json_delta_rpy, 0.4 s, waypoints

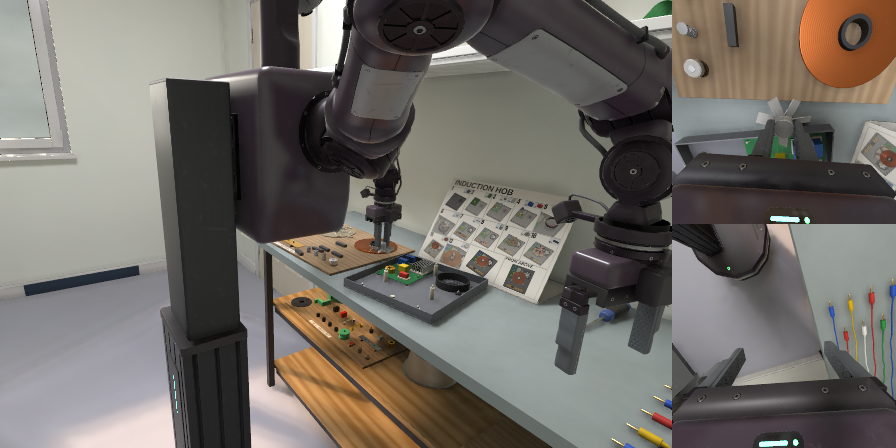R 202 -520 213, 0 -1 -100, 97 -25 0, 110. L 515 216 80, 0 0 -100, 100 0 0, 25. Base. Camera -280 -662 466, 55 79 -27, 82 -57 2

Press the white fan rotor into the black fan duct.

{"right": {"position": {"x": -0.3, "y": -0.3, "z": -0.1}, "rotation": {"roll": 0.1, "pitch": 0.0, "yaw": 0.0}}, "left": {"position": {"x": 35.6, "y": -149.5, "z": 12.0}, "rotation": {"roll": -0.2, "pitch": -0.1, "yaw": 0.0}, "grip": 0.00}, "base": {"forward": 0.0, "left": -0.1, "turn_left": 0.0}}
